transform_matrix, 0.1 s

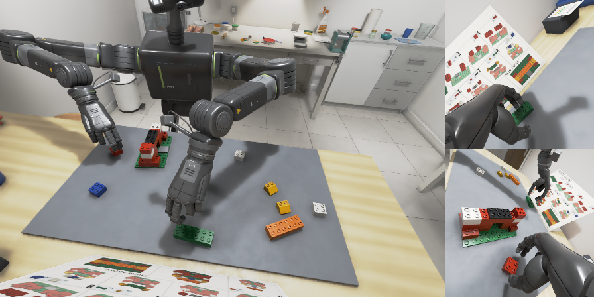R 446 -170 57, 1 0 -100, 76 66 1, 45, tips 15 17 124, 24 76 126, 7 76 125, -10 40 66, -21 39 60. L 690 104 81, -2 0 -100, -92 40 2, 43, tips 15 -18 125, 24 -76 125, 6 -76 125, -10 -40 66, -21 -39 60. Base. Camera 965 172 525, -74 3 -68, -1 100 5
right matrix: -0.655 0.755 0.007 0.446 0.755 0.655 0.002 -0.170 -0.003 0.006 -1.000 0.057; gripper: 0.045; thumb: 0.015 0.017 0.124; index: 0.024 0.076 0.126; middle: 0.007 0.076 0.125; ring: -0.010 0.040 0.066; little: -0.021 0.039 0.060
left matrix: -0.397 -0.918 -0.015 0.690 -0.918 0.397 0.005 0.104 0.002 0.016 -1.000 0.081; gripper: 0.043; thumb: 0.015 -0.018 0.125; index: 0.024 -0.076 0.125; middle: 0.006 -0.076 0.125; ring: -0.010 -0.040 0.066; little: -0.021 -0.039 0.060
base: 0.000 0.000 0.000

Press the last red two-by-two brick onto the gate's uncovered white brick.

right matrix: -0.655 0.755 0.005 0.446 0.755 0.655 0.002 -0.170 -0.002 0.005 -1.000 0.056; middle: 0.007 0.077 0.125
left matrix: -0.264 -0.965 -0.004 0.722 -0.965 0.264 0.006 0.122 -0.005 0.005 -1.000 0.064; gripper: 0.044; thumb: 0.015 -0.017 0.125; little: -0.021 -0.039 0.059
